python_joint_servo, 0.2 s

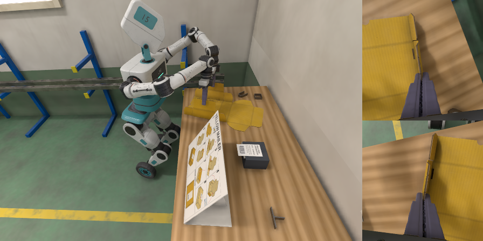R joints 110 17 -94 79 -75 104 -116, 485 -100 127, -1 -15 -99, 3 99 -15, 2. L joints 124 20 -114 83 -62 91 -127, 490 131 126, 1 15 -99, 3 99 15, 2. Torso joints 237. Base. Camera 722 -1038 820, -30 70 -65, 94 34 -7
right.servo_j([1.923, 0.305, -1.633, 1.385, -1.310, 1.818, -2.033])
right.gripper.move(0.002)
left.servo_j([2.162, 0.341, -1.989, 1.447, -1.087, 1.589, -2.210])
left.gripper.move(0.002)
torso.move(0.237)
base.move(0.000, 0.000, 0.000)

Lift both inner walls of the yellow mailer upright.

right.servo_j([1.918, 0.315, -1.630, 1.405, -1.313, 1.799, -2.029])
right.gripper.move(0.000)
left.servo_j([2.155, 0.345, -1.988, 1.442, -1.081, 1.583, -2.207])
left.gripper.move(0.000)
